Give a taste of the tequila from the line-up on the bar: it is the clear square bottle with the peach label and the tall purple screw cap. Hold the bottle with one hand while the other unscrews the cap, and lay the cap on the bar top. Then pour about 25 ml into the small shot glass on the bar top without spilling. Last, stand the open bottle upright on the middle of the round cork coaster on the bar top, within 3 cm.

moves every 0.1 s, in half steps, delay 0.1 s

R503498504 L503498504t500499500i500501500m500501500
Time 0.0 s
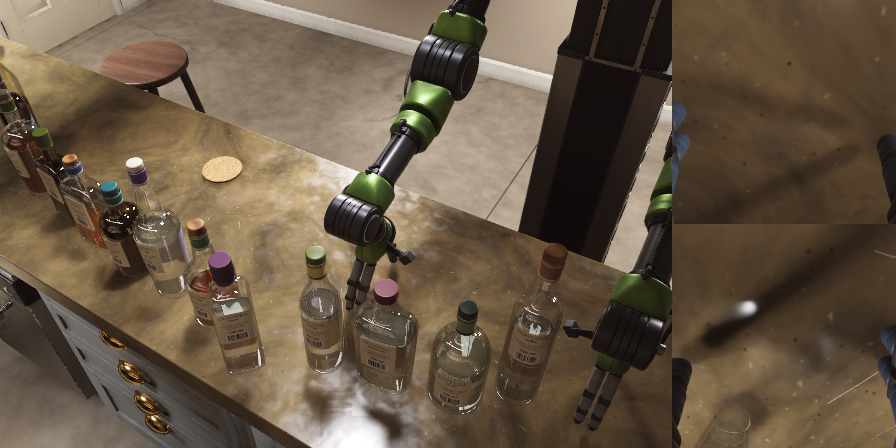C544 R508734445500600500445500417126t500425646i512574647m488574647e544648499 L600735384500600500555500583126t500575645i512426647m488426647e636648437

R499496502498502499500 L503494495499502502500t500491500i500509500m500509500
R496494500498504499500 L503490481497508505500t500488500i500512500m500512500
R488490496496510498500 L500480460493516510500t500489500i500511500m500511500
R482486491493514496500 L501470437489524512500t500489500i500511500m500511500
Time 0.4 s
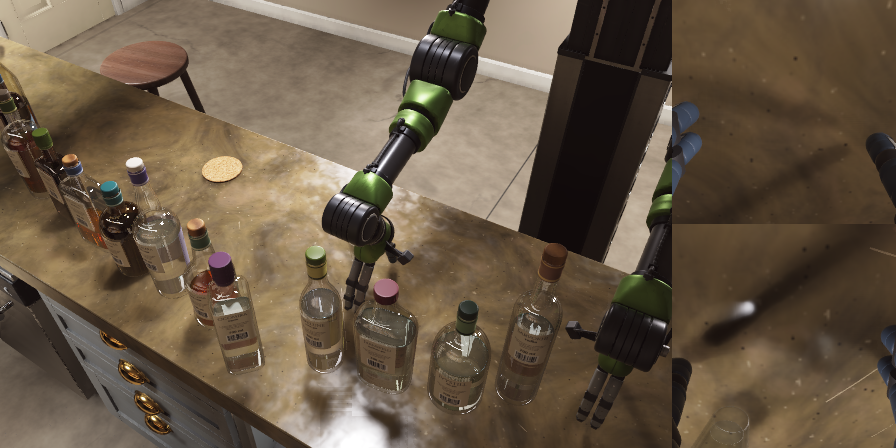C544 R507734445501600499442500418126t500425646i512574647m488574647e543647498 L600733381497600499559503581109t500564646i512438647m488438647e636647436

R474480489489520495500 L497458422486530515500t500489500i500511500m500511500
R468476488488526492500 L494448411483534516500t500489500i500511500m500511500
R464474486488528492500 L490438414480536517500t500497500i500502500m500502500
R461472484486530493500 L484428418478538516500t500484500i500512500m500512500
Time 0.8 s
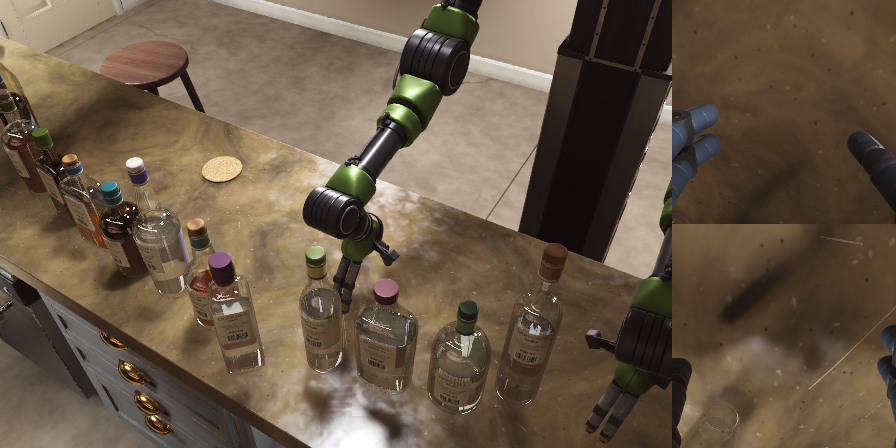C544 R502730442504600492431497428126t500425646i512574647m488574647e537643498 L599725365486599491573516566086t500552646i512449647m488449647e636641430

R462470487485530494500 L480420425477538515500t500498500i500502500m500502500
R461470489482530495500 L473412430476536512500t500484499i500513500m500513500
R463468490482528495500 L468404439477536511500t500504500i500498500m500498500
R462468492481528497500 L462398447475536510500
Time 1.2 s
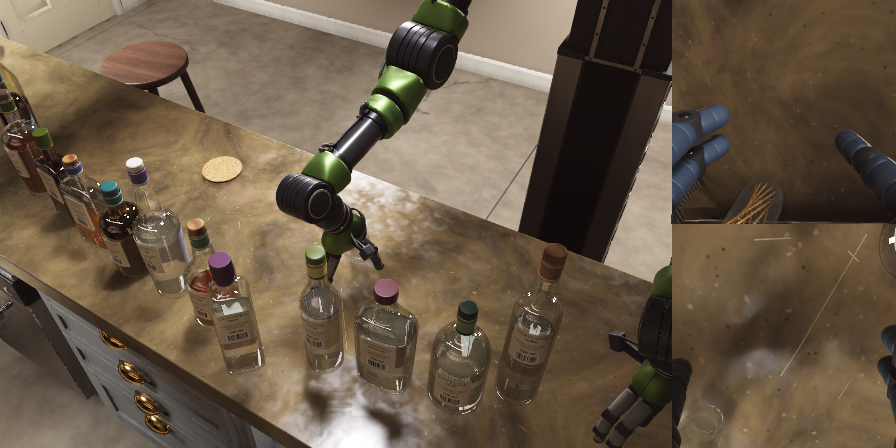C544 R494725438505598482419493442126t500425646i512574647m488574647e532642500 L593710351475595482584531544067t500541646i512457647m488457647e636640429

R462466494481528497500 L456392455473534509500t500508500
R462466494480528499500 L451390464474532507500
R463464497479526498500 L448386474475530505500
R465462498478524500500 L446386483476530503500
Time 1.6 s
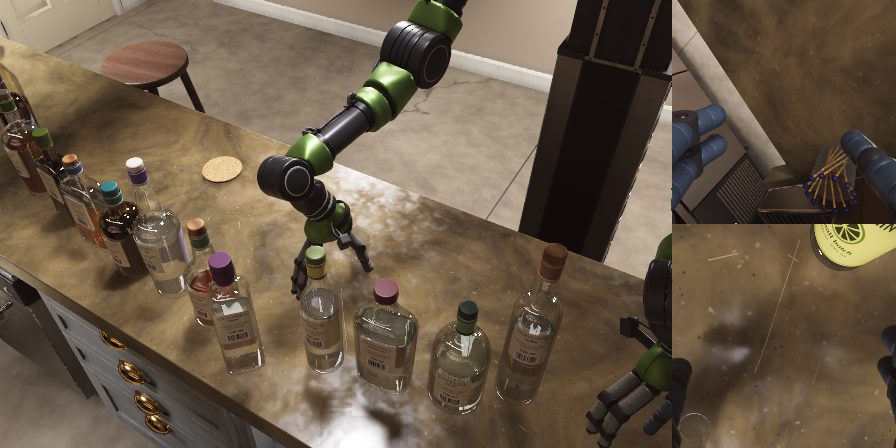C544 R487719436502595469410489458126t500425646i512574647m488574647e531645506 L584690343466590473589540520079t500549646i512452647m488452647e633638429

R464462500476524499500 L443386493475528501500
R466460501475524501500 L442388499476526499500
R467458503475524501500 L440388507477526497500
R470454505474522502500 L437388513479524498500
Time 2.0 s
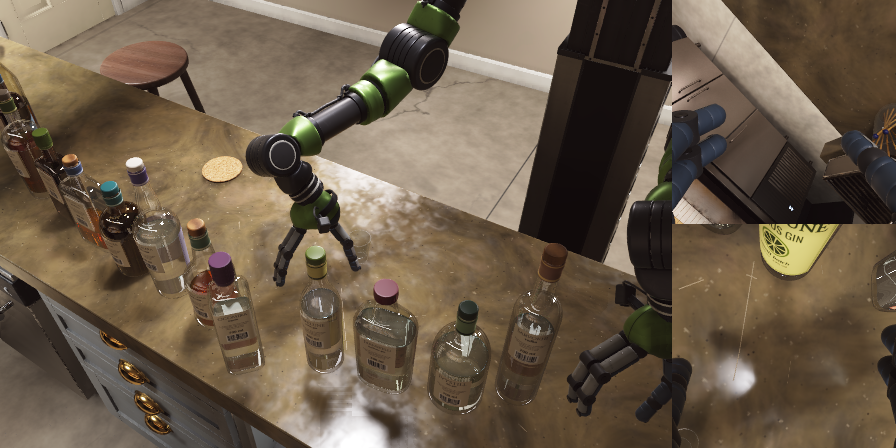C544 R480712436496589456405484475126t500425646i512574647m488574647e531650512 L573670342461586467591541498079t500549646i512452647m488452647e628636430

R473454509473520504500 L436390519479524496500
R475452510471518503500 L436392524479522496500
R478450509471518503500 L434394529480522494500
R479448510470516502500 L433398533480522494500
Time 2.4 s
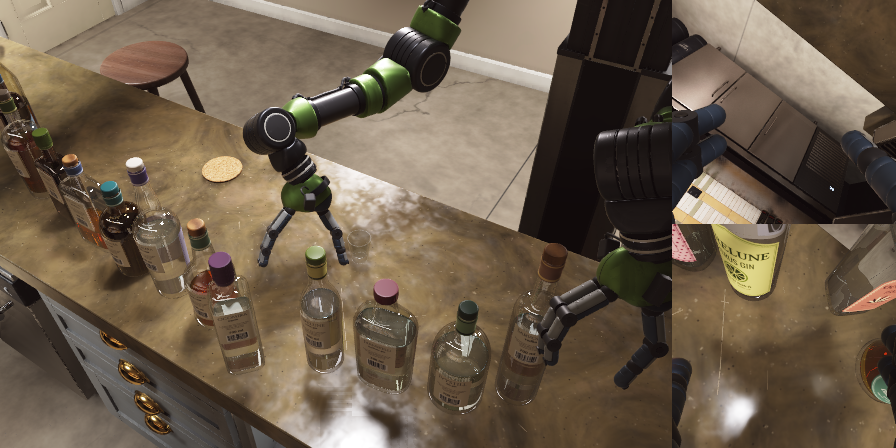C544 R474704437489581442403479490126t500425646i512574647m488574647e534655519 L561650346458582462591537480079t500549646i512452647m488452647e621631432

R483446511470516502500 L431398539480522494500
R483444511469516504500 L431402543481520493500
R487442512469516504500 L429404547481520493500
R489440512470514502500 L429408551481520493500
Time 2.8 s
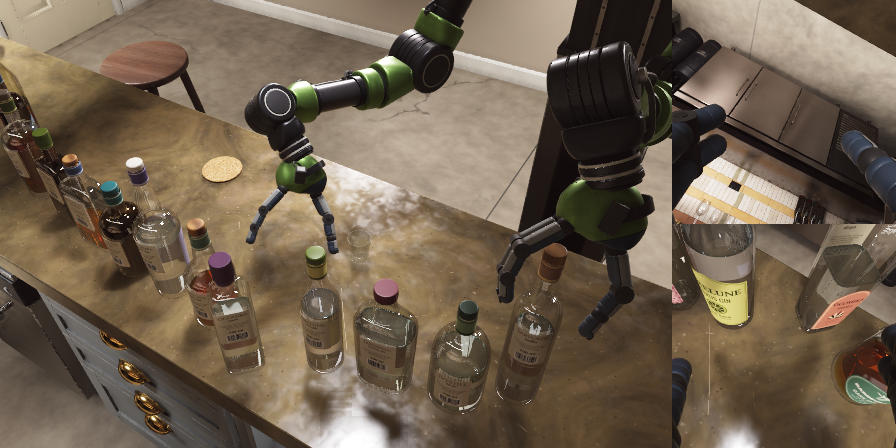C544 R471694438480568429403476504126t500425646i512574647m488574647e537660526 L548632353456580458588530464080t500549646i512452647m488452647e612624435

R492436512470514502500 L429412556482522491500
R495436509470514502500 L427414559482520491500
R496434507470516502500 L425418563484520492500
R499432506470516502500 L423422566484520492500
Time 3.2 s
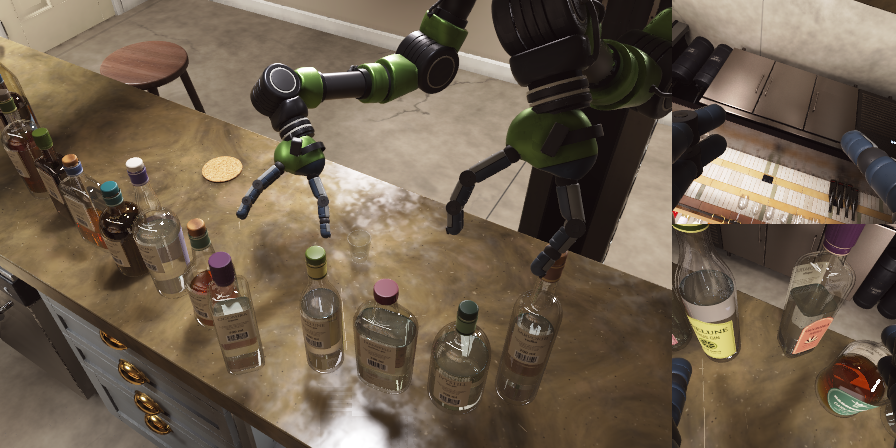C544 R469682440473554420404477517126t500425646i512574647m488574647e541663531 L534617363455577455584520450080t500549646i512452647m488452647e602617441

R501430507470516501500 L423426571484522492500
R502428505470516501500 L423432575485522490500
R505428503470518501500 L421438579485522490500
R506426501470520501500 L421446581484522492500
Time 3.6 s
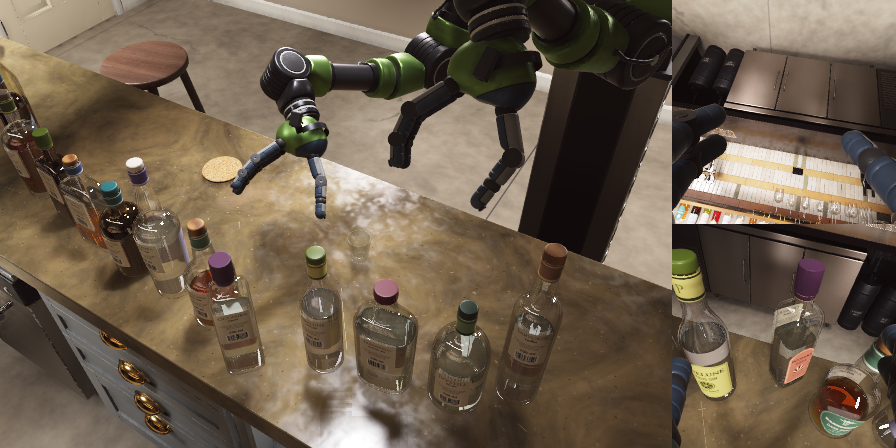C544 R468669440464538415407481531126t500425646i512574647m488574647e545666534 L519604376454576454577509437080t500549646i512452647m488452647e594608448

R508426497470520501500 L420456585486522493500
R509424496471520499500 L420462590486524493500
R510422494473520500500 L420472591486524493500
R510422494473522500500 L420484594488524494500
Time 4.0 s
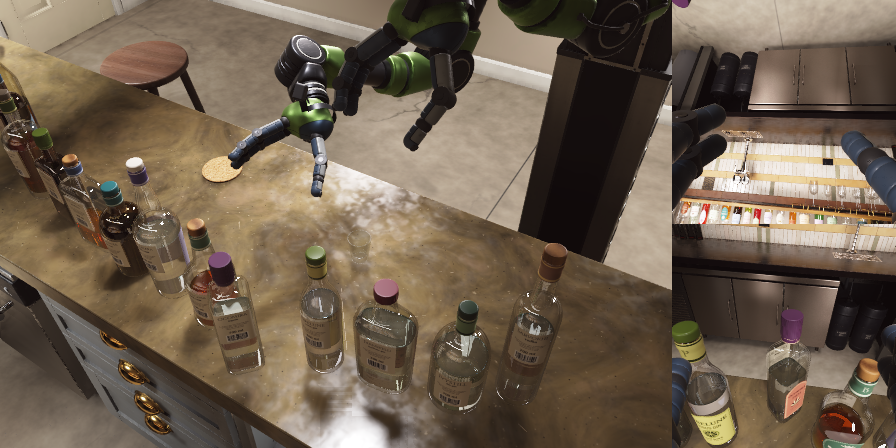C544 R469655440453524415412488546126t500425646i512574647m488574647e550668536 L503597392451574454568499426080t500549646i512452647m488452647e587601458

R511424492475522501500 L421496597487524495500
R512428490477522502500 L423508598488524496500
R512436490479518501500 L428518591487524498500
R511448492484516501500 L439524579489520499500
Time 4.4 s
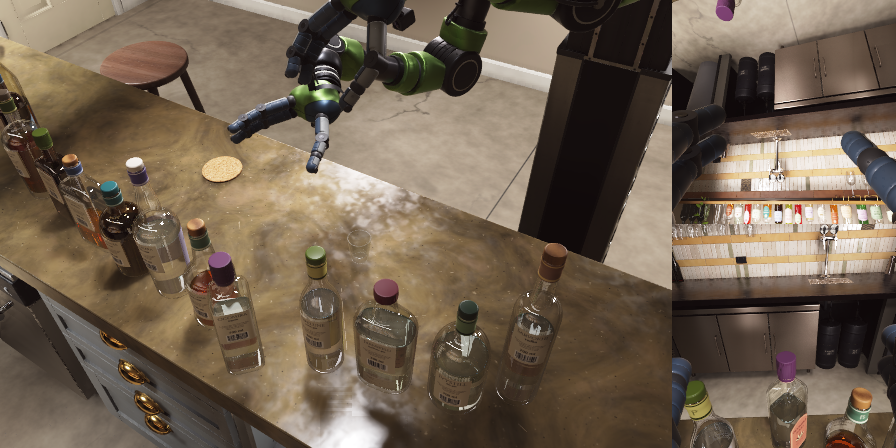C544 R470642438442512420419496558126t500425646i512574647m488574647e554670537 L488598409447572456556491418080t500549646i512452647m488452647e583598469

R509458491487512500500 L455526562493516501500
R507470495491510500500 L470520545495512502500
R506482496 L486514527
hold
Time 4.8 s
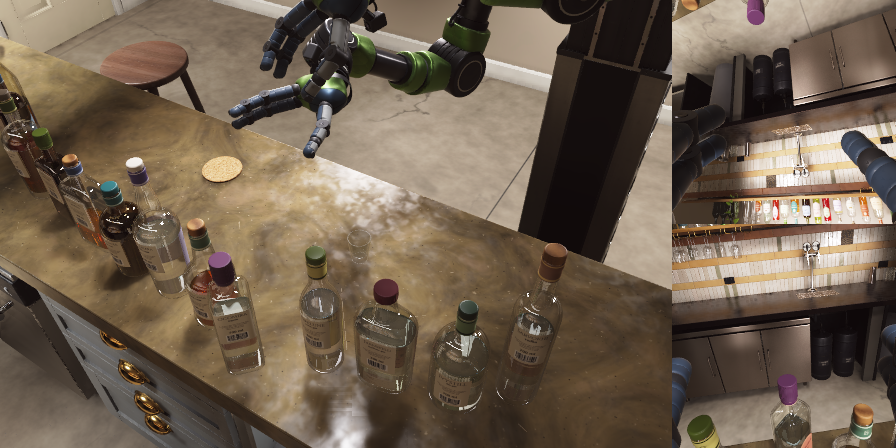C544 R470636437437508423423500563126t500425646i512574647m488574647e556670536 L481602418444571458549488414080t500549646i512452647m488452647e582599474

L502500505500502500500
hold
hold
hold
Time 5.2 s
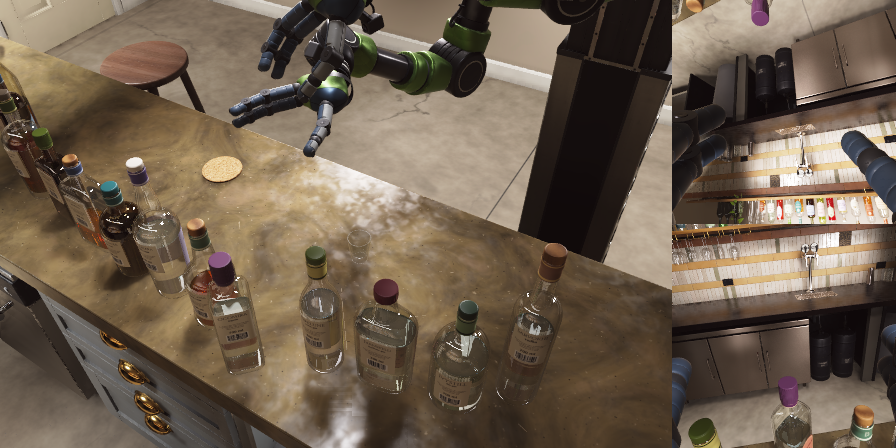C544 R470636437437507423423500564126t500425646i512574647m488574647e556670536 L480603419443571458548488413080t500549646i512452647m488452647e582599474

hold
L507496499
R506496501 L511496501
L511496501
R508496502
R506496501
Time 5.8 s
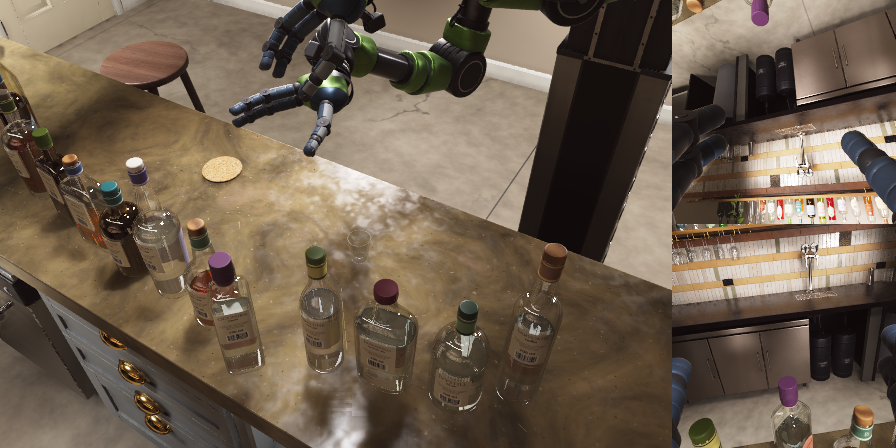C544 R470636437437507423423500564126t500425646i512574647m488574647e556670536 L481602419443571458548488413080t500549646i512452647m488452647e582600474

hold
hold
hold
R504504502e498506499 L506504501e499502497
R504514502e498516499 L506514501e499512497
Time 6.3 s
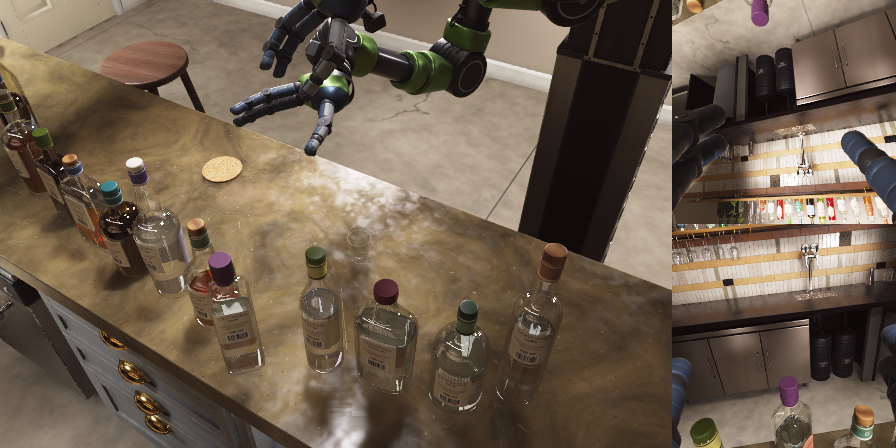C544 R471637437437507423423500564126t500425646i512574647m488574647e556670536 L481603419443571458548488413080t500549646i512452647m488452647e582600474

R504528502e498530499 L506528501e498526499
R503540499e498540499 L504540500e498536499
R503552499e500548500 L504550500e500546500
R504558500e502550501 L504558500e501550498
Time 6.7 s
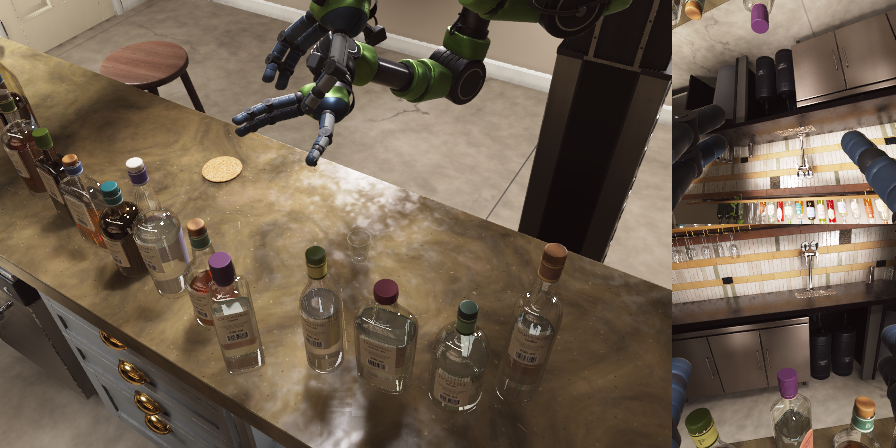C544 R471643437437507423423500564126t500425646i512574647m488574647e556677536 L481610419443571458548488413080t500549646i512452647m488452647e582607474

R504556502e502550501 L504556500e500550500
R504550502e500548500 L505552503e500548500
R504544502e496548498 L505544503e498542499
R504544500e496548498 L505544503e498542499
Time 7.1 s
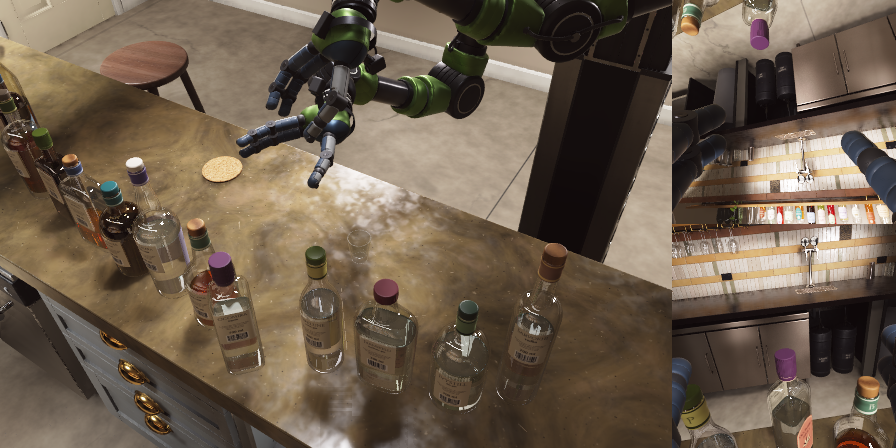C544 R471653437437507423423500564126t500425646i512574647m488574647e557686537 L481620419443571458548488413080t500549646i512452647m488452647e582617474

R504546500e496548498 L504546500e498542499
R504546500e496548498 L504546500e499542497
R502546501e498548499 L504546500e499544497
R502548501e498548499 L504546500e498544499
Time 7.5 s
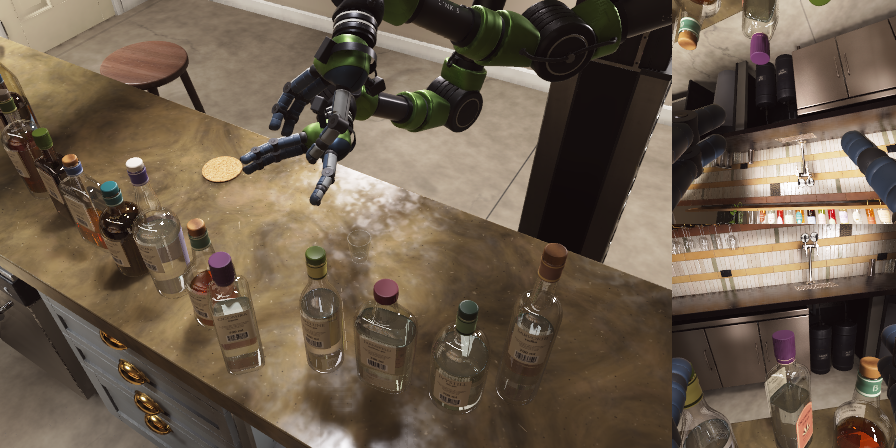C544 R471662437437507423423500564126t500425646i512574647m488574647e557695537 L481629419443571458548488413080t500549646i512452647m488452647e582626474

R504548502e498548499 L504548500e498546499
R504548502e498550499 L504548502e498546499
R504546500e496550498 L505546503e498544499
R503546499e496550498 L505546503e498546499
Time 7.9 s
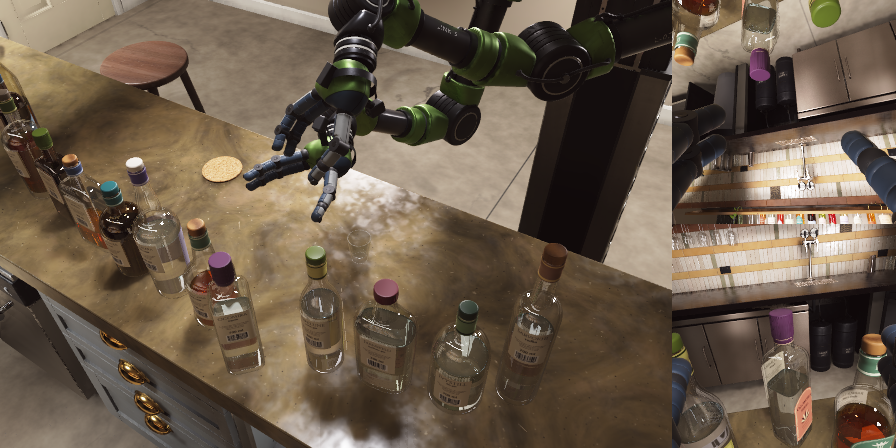C544 R471673437437507423423500564126t500425646i512574647m488574647e557704537 L481639419443571458548488413080t500549646i512452647m488452647e582635474

R504548500e498550499 L504548500e498546499
R504548502e498550499 L504550500e499546497
R504546502e498550499 L504548500e499544497
R502542501e496548498 L504542500e498542499
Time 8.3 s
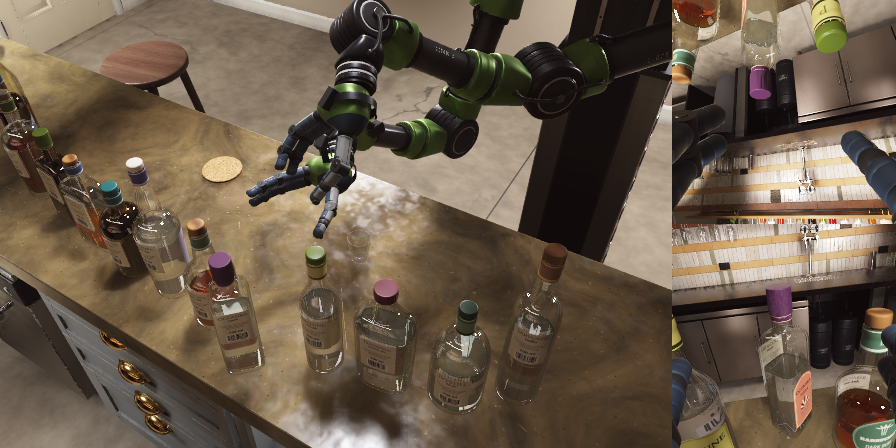C544 R471681437437507423423500564126t500425646i512574647m488574647e557713537 L481647419443571458548488413080t500549646i512452647m488452647e582644474

R502534501e494546495 L504534502e498536499
R504524500e496534495 L504524502e498524499
Re496518498
R504502500
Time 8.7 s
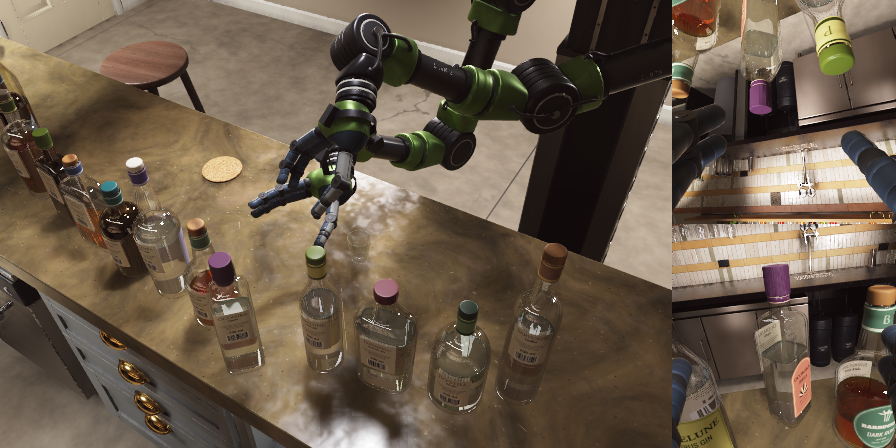C544 R471686437437507423423500564126t500425646i512574647m488574647e556720536 L481652419443571458548488413080t500549646i512452647m488452647e582650474

hold
L506500501
hold
hold
R494498490500498500500t500504500i500496500m500496500
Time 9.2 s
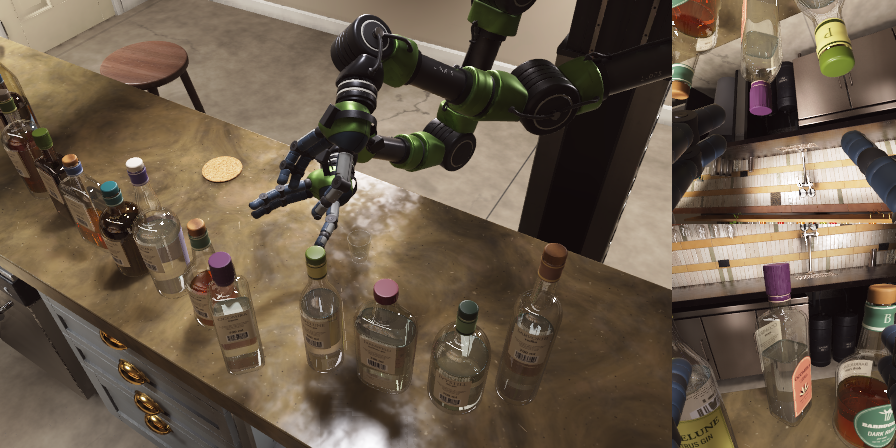C544 R471686437437507423423500564126t500425646i512574647m488574647e556720536 L481652419443571458548488413080t500549646i512452647m488452647e582650474

R486498479500496500500t500512500i500488500m500488500
R473498461499494502500t500509503i500494502m500494502
R462500447499492502500t500501499i500500499m500500499
R456502437500494500500t500502499i500497499m500497499
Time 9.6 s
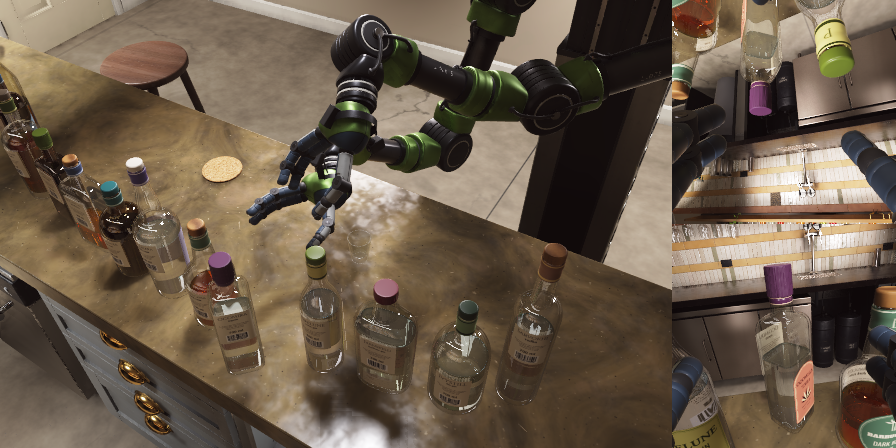C544 R467686432439507421421500561115t500434647i512566648m488566648e550717532 L481652419443571458548488413080t500549646i512452647m488452647e582650474

R454502436t500501498i500498499m500498499
R456504437t500503499i500496499m500496499
R456504437t500513502i500490502m500490502
R457508435t500501500i500499500m500499500
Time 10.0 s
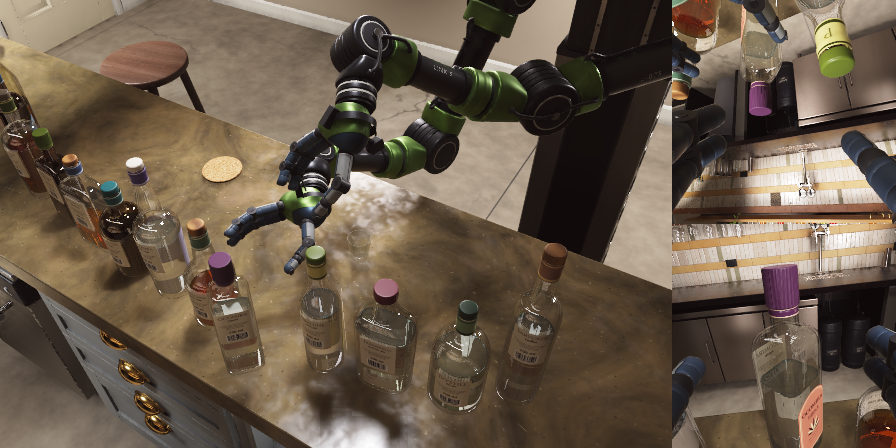C544 R458687420440507420420500560109t500436645i512562647m488562647e542711524 L481652419443571458548488413080t500549646i512452647m488452647e582650474

R456512437
R459522441t500495499
R463532445
R468546452
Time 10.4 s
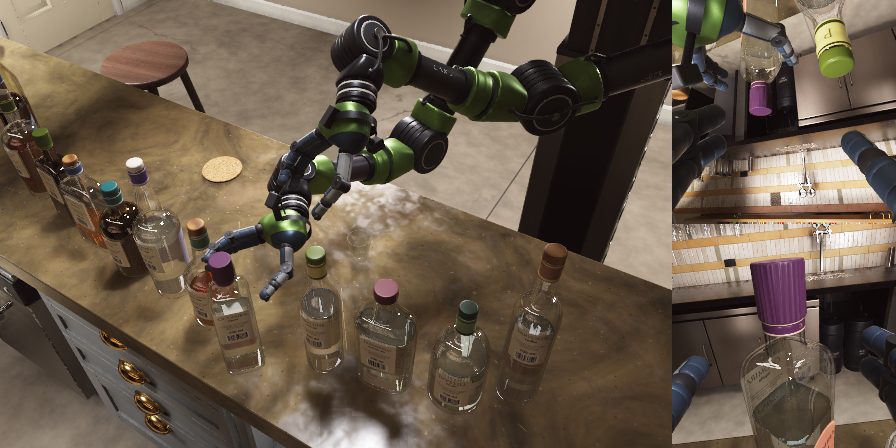C544 R449691407440507420420500560107t500437646i512562647m488562647e534704516 L481652419443571458548488413080t500549646i512452647m488452647e582650474

R474556459
R478564468
R483564476
R489558481
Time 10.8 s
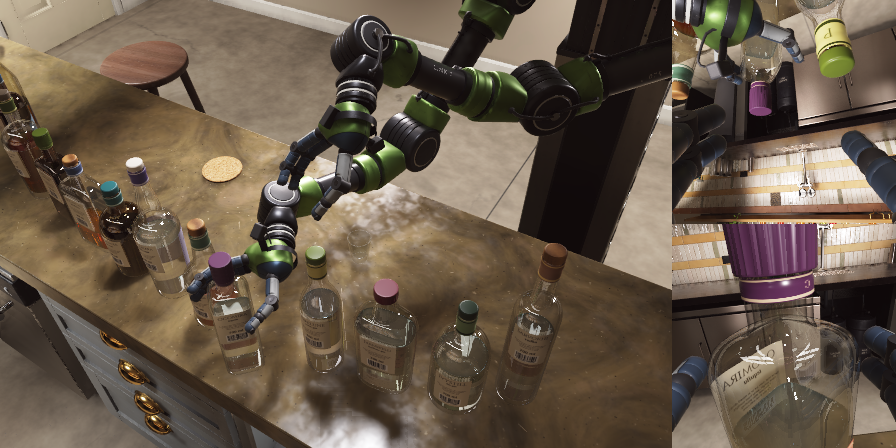C544 R444701401440507420420500560108t500437646i512562647m488562647e530698512 L481652419443571458548488413080t500549646i512452647m488452647e582650474

R495548488
R497534492
R500522496
hold
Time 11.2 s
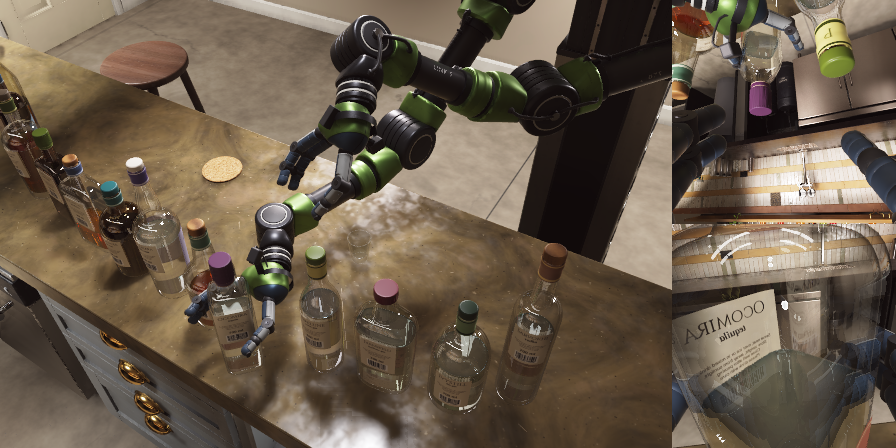C544 R442710399440507420420500560108t500437646i512562647m488562647e528695509 L481652419443571458548488413080t500549646i512452647m488452647e582650474

R503502499
hold
hold
hold
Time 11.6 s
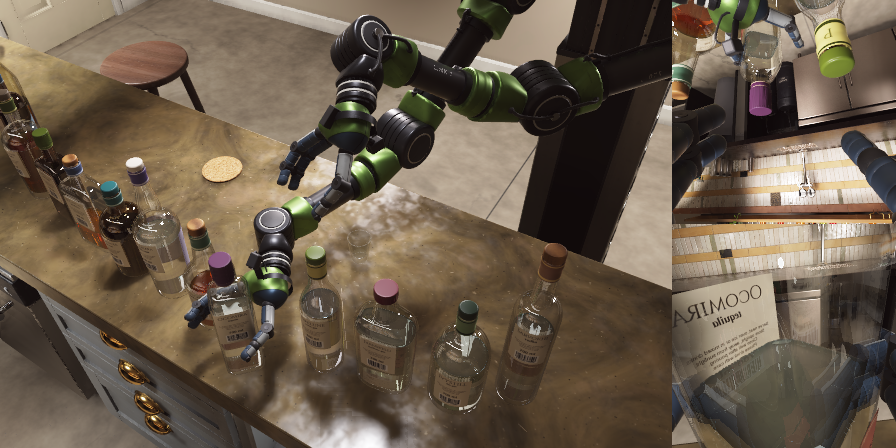C544 R442711398440507420420500560108t500437646i512562647m488562647e527695509 L481652419443571458548488413080t500549646i512452647m488452647e582650474

Rt500508500i500492500m500492500
Rt500511500i500489500m500489500
Rt500511500i500489500m500489500
Rt500511500i500489500m500489500
Rt500511500i500489500m500489500
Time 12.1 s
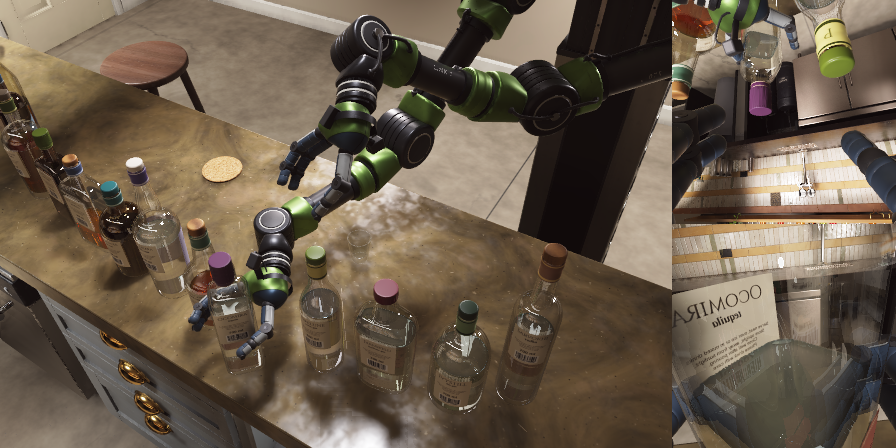C544 R442711398440507420420500560083t500450646i512550647m488550647e527695509 L481652419443571458548488413080t500549646i512452647m488452647e582650474

Rt500511500i500489500m500489500
Rt500511500i500488500m500488500
Rt500512500i500488500m500488500
Rt500512500i500488500m500488500
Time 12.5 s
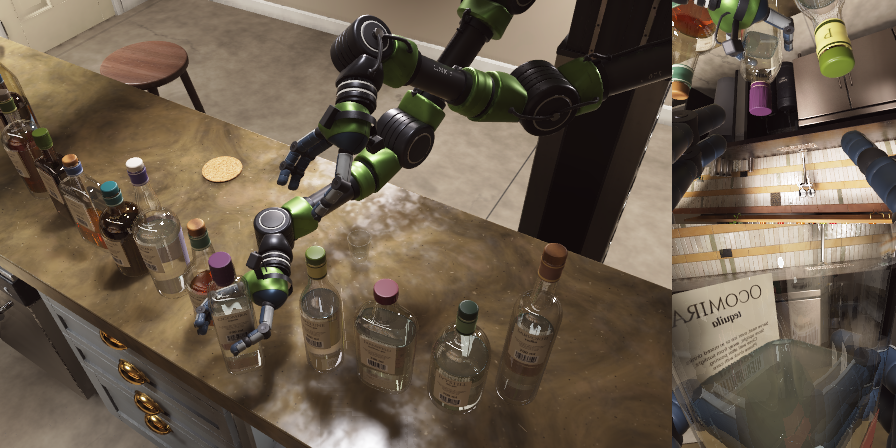C544 R442711398440507420420500560055t500463646i512536647m488536647e527695509 L481652419443571458548488413080t500549646i512452647m488452647e582650474

Rt500512500i500488500m500488500
Rt500513500i500487500m500499500
Rt500506498i500496499m500496499
Rt500517493i500487495m500485495
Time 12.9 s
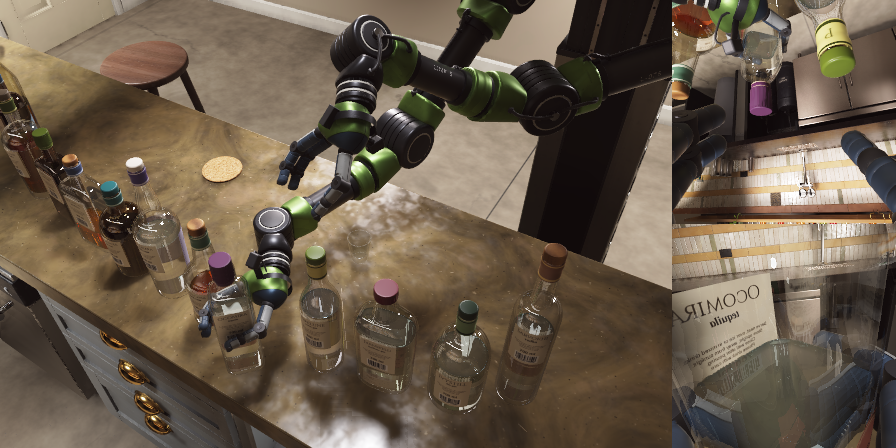C544 R442711398440507420420500560038t500474645i512529647m488530647e527695509 L481652419443571458548488413080t500549646i512452647m488452647e582650474

Rt500527487i500476491m500474491
Rt500528487i500474491m500474491
Rt500522490i500478493
Rt500521492i500481495m500480495
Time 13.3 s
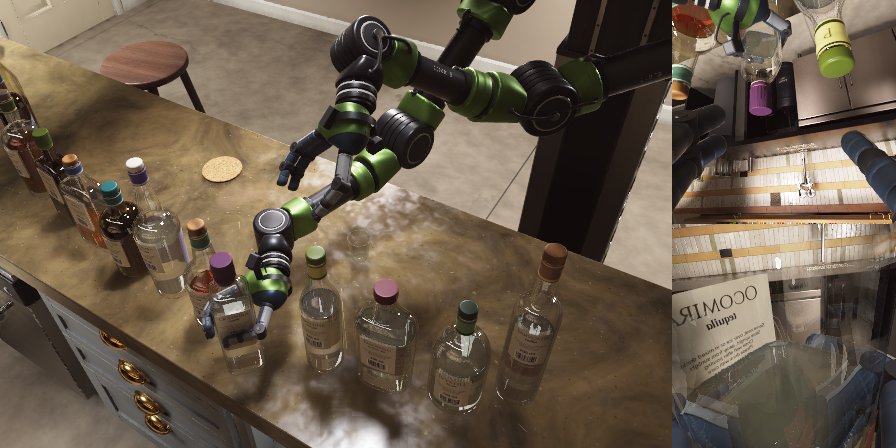C544 R442711398440507420420500560024t500481641i512522643m488523643e527694509 L481652419443571458548488413080t500549646i512452647m488452647e582650474

hold
hold
R507492504 L506492501
R507480504e496480498 L506480501e499476497
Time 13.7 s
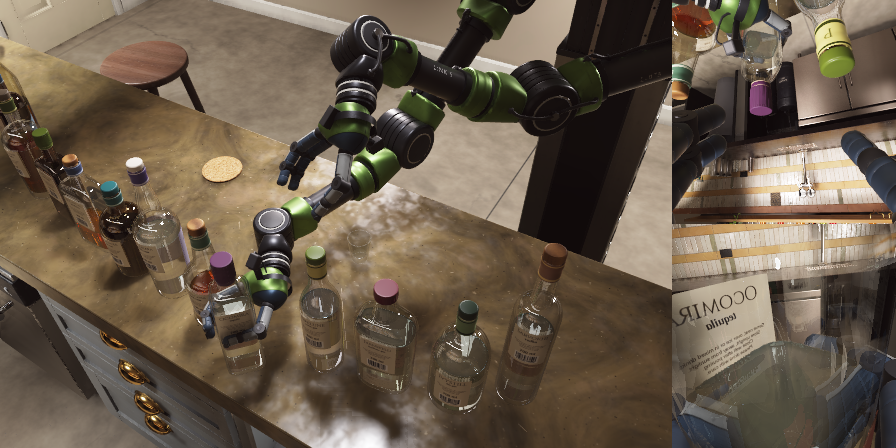C544 R442711398440507420420500560024t500481641i512522643m488523643e527694509 L481652419443571458548488413080t500549646i512452647m488452647e582650474

R505460503e495460497 L506462501e499458497
R504438502e495444497 L505444503e499442497
R504424502e495442497 L507434504e496434498
R505428503e495444497 L507438504e496436498
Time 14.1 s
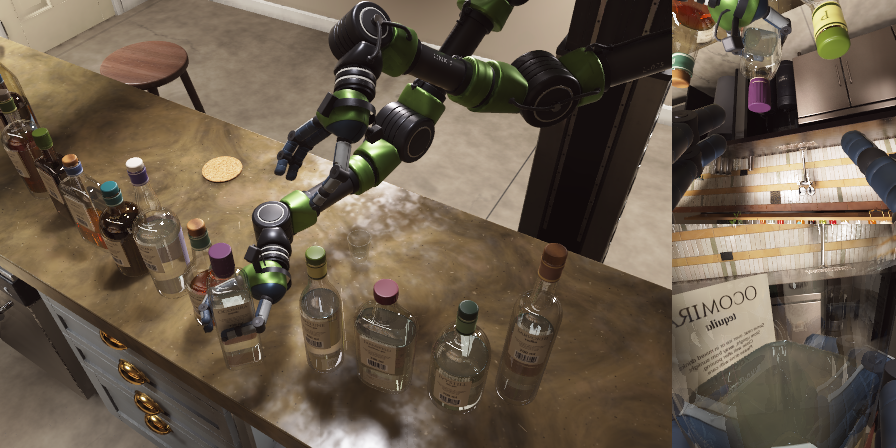C544 R442703398440506420420500560024t500481641i512522643m488523643e528688509 L481644419443571458548488413080t500549646i512452647m488452647e582642474

R505436503e495444497 L508444502e499440497
R504444502e494442495 L506454501e499446497
R504458502e492442494 L504466500e501454498
hold
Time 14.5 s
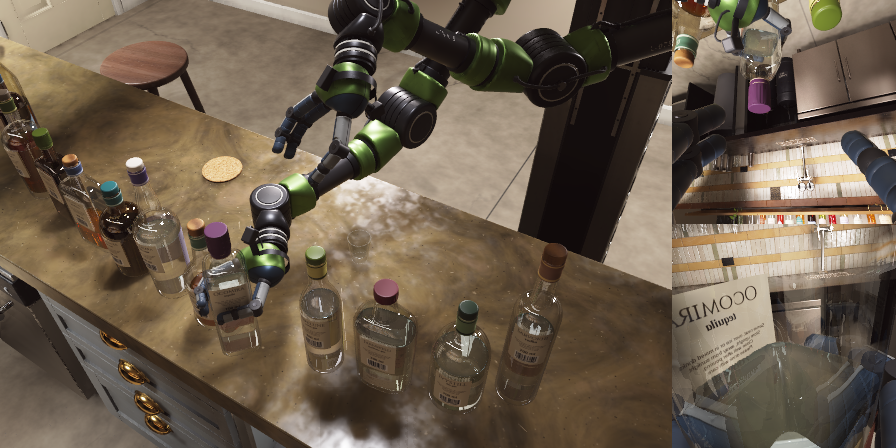C544 R442694398440506420420500560024t500481641i512522643m488523643e528679509 L481635419443571458548488413080t500549646i512452647m488452647e582634474

R505488503504500497500
hold
hold
hold
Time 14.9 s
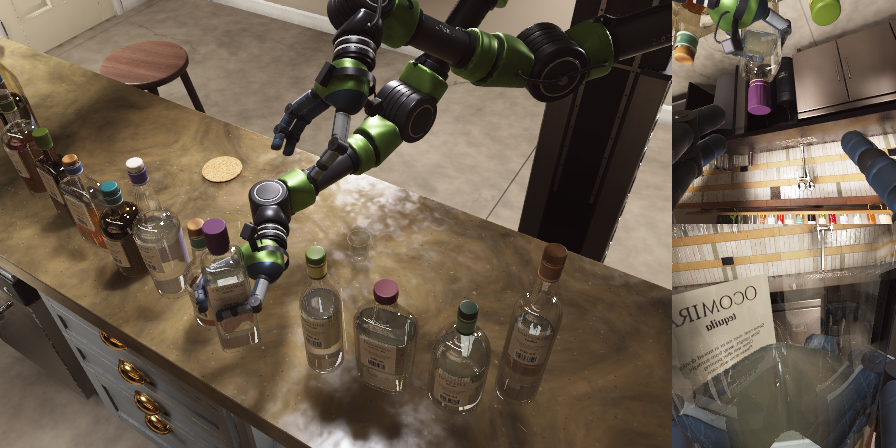C544 R442694398440507420420500560024t500481641i512522643m488523643e528678509 L481635419443571458548488413080t500549646i512452647m488452647e582633474

R516492513 L509496509
R529490526 L511498517502502501500
R549490550 L513502531503504499500
R565486571 L514504543504506500500
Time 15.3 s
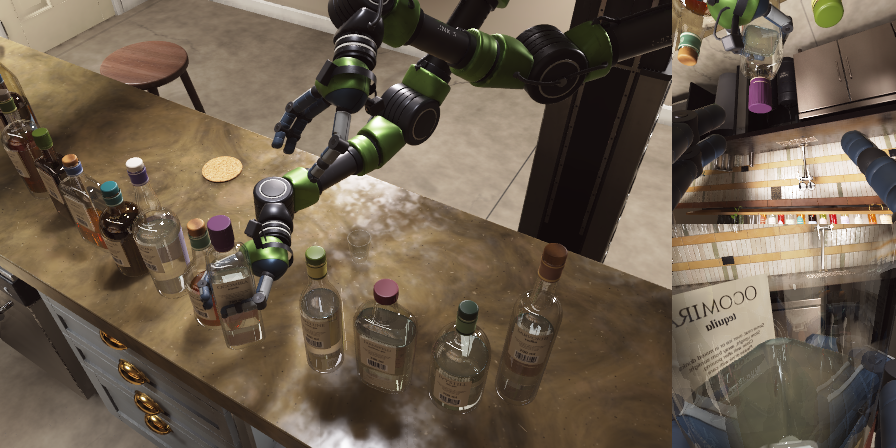C544 R446693402440507420420500560024t500481641i512522643m488523643e532684514 L481636421443571459548488413080t500549646i512452647m488452647e582635475

R571486590 L516508557505510498500
R567484606 L517514567507512499500
R553484617 L516520574510512498500
R538486623502498501500 L515526575510512498500
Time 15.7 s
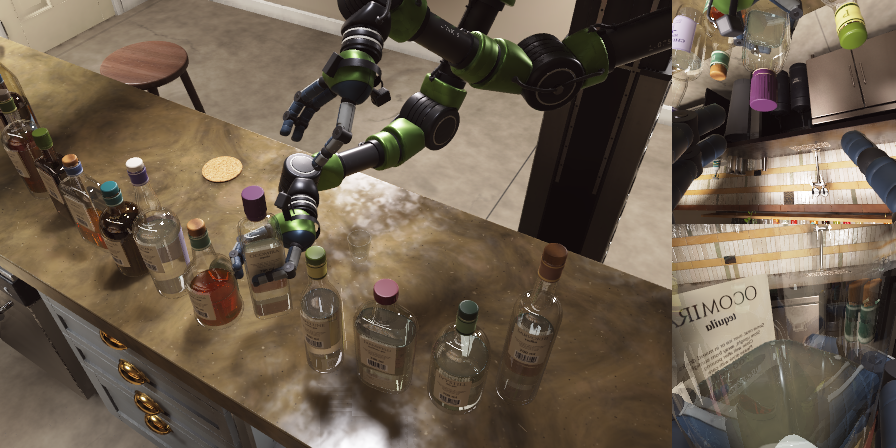C544 R457692420440508420420500560024t500481641i512522643m488523643e546697528 L483638432441573466542492409080t500549646i512452647m488452647e583642479

R522492624501496507500 L515528575510512498500
R511498618502490514500 L514532577507512499500
R498506596502484526500 L515534575509512500500
R490510569505480534500 L514538574509514500500
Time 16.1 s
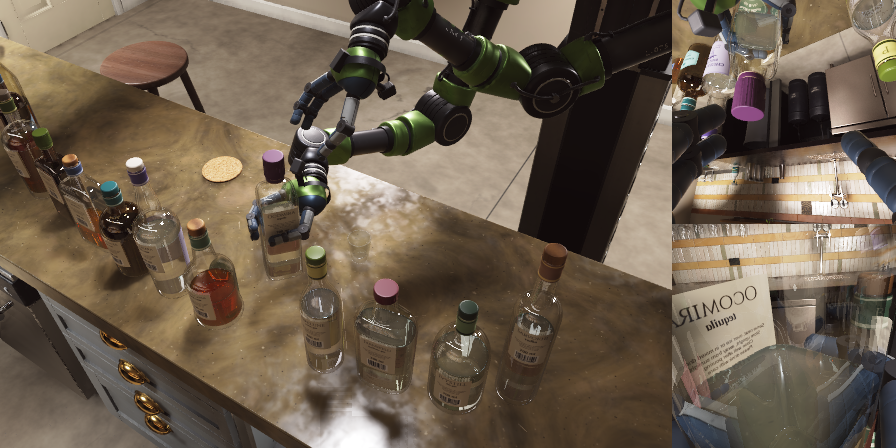C544 R460692441444503417417493555024t500481641i512522643m488523643e552702538 L485644446439575475535497406080t500549646i512452647m488452647e586650484

R486514549505478539500 L514540570509512500500
R484512541505478539500 L512544569508512497500
R482510540505478539500 L513544567507512499500
R482510540505478539500t500520493i500481495m500480494 L511544566507512499500
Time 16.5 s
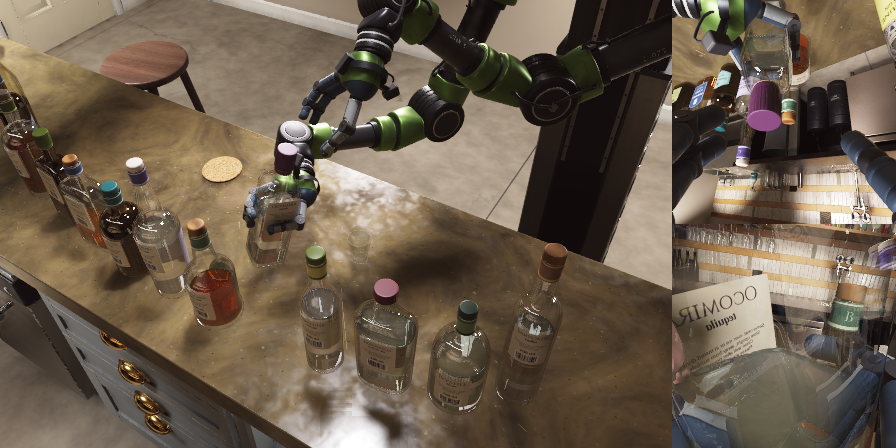C544 R457695449457493410415471544024t500481641i512522643m488523643e547700540 L486652459438577483527501404080t500549646i512452647m488452647e589657489

R484514541505476539500 L509542561507512499500
R485516542506478537500 L508538554507510499500
R486518536505480534500 L507532544504508500500
R489518530505482530500 L508526533504506500500
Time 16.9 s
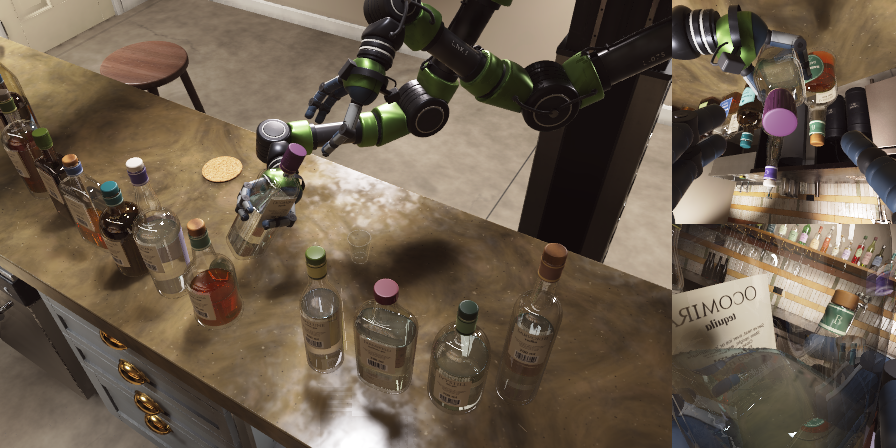C544 R454699456472486405419451531024t500481641i512521643m488522643e538697541 L487660469438578490521505402080t500549646i512452647m488452647e592662492

R493514523506486523500 L506518523
R497508514505492516500 L505512516
R501502507
R503496504503498504500
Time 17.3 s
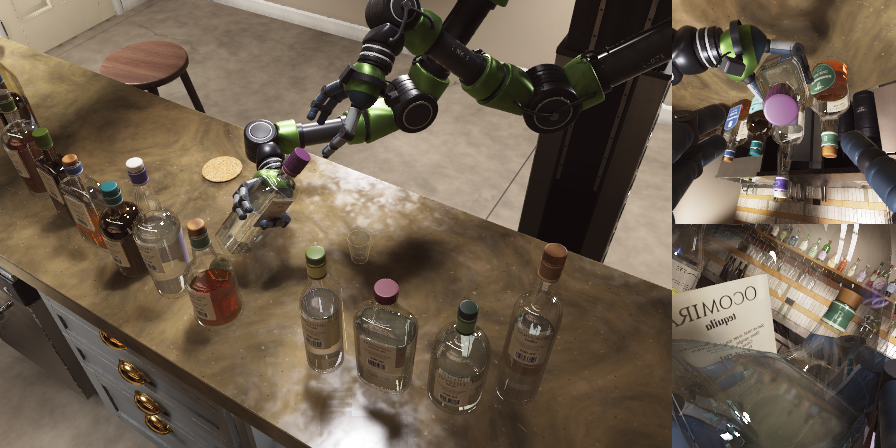C544 R452702459480484403423442526024t500481641i512521643m488522643e534694541 L487663473438578492520506402080t500549646i512452647m488452647e593664494

hold
hold
hold
hold
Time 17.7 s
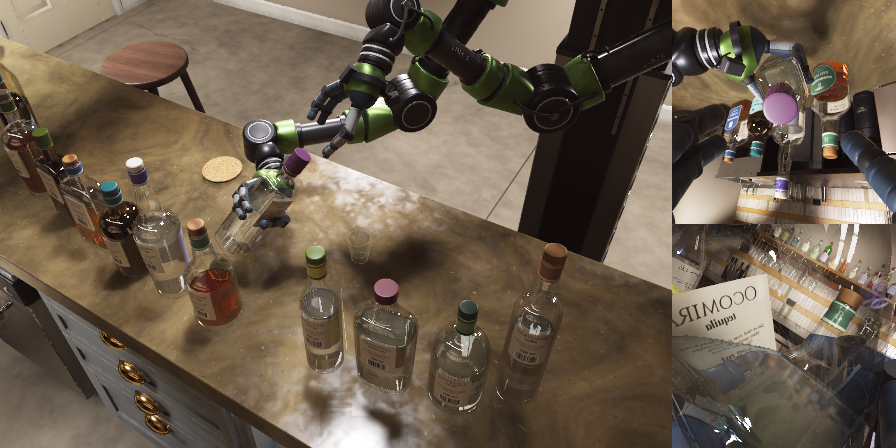C544 R452703460480484403423442525024t500481641i512521643m488522643e534694541 L487663473438578492520506402080t500549646i512452647m488452647e593664494

hold
R504492500
hold
hold
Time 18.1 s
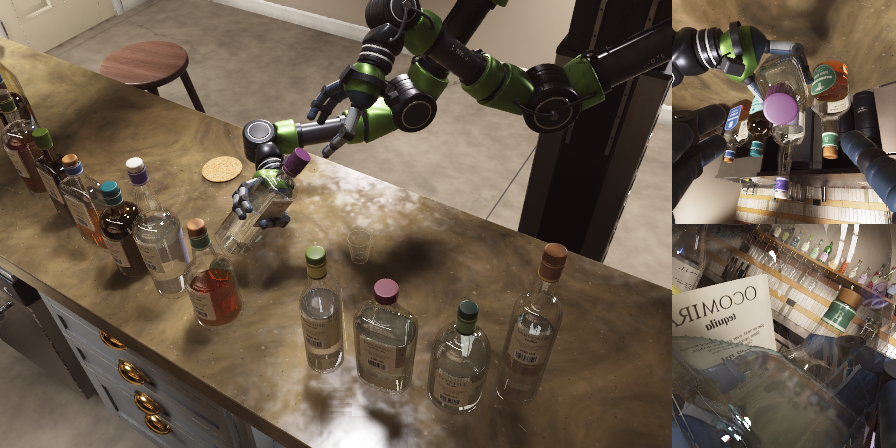C544 R452702460480484403423442525024t500481641i512521643m488522643e534694541 L487663473438578492520506402080t500549646i512452647m488452647e593664494

L496506503503500499500t500496500i500504500m500504500
L486518502505498498500
L469534500506496496500t500496500
L458546499507494495500t500496500i500504500m500504500
